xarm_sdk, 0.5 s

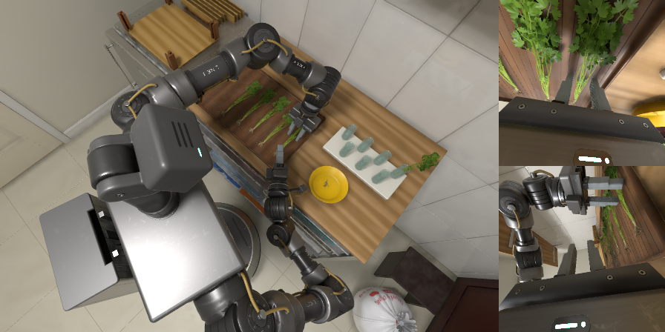R 420 94 119, 56 83 0, 0 0 -100, 22. L 542 155 22, -35 -10 -93, 29 -96 0, 32. Base. Camera 138 -173 919, 18 31 -93, 87 -50 0
right.set_servo_cartesian([420.2, 93.8, 119.2, -90.1, -0.3, -34.1])
right.set_gripper_position(166)
left.set_servo_cartesian([542.5, 155.0, 21.5, -179.9, 21.2, 16.7])
left.set_gripper_position(248)
base.move(0.0, 0.0, 0.0)

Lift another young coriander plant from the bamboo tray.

left.set_servo_cartesian([542.6, 155.0, 21.4, -179.9, 21.1, 16.7])
left.set_gripper_position(194)
